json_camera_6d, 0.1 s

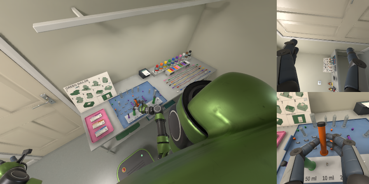R -15 106 884, -51 -33 80, 83 -43 35, 11, tips 0 -14 144, 12 14 146, -12 14 146. L -643 297 416, -92 -30 24, 0 62 78, 126, tips 0 75 145, 12 -74 147, -12 -74 147. Base. Head -33 52. Camera 899, 0 -62 -78
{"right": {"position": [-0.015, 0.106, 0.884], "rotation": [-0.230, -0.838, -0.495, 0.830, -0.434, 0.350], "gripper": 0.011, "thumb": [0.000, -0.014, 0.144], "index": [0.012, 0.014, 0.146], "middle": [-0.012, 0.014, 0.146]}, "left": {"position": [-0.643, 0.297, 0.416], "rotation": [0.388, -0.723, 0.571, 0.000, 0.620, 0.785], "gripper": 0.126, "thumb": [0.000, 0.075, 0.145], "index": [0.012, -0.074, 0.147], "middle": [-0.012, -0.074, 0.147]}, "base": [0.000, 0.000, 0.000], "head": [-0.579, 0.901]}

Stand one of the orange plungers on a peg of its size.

{"right": {"position": [0.023, 0.106, 0.887], "rotation": [-0.115, -0.745, -0.657, 0.830, -0.435, 0.349], "gripper": 0.000, "thumb": [0.000, 0.003, 0.137], "index": [0.012, 0.000, 0.140], "middle": [-0.012, 0.000, 0.140]}, "left": {"position": [-0.643, 0.297, 0.416], "rotation": [0.388, -0.724, 0.571, 0.001, 0.620, 0.785], "gripper": 0.126, "thumb": [0.000, 0.075, 0.145], "index": [0.012, -0.074, 0.147], "middle": [-0.012, -0.074, 0.147]}, "base": [0.000, 0.000, 0.000], "head": [-0.579, 0.901]}
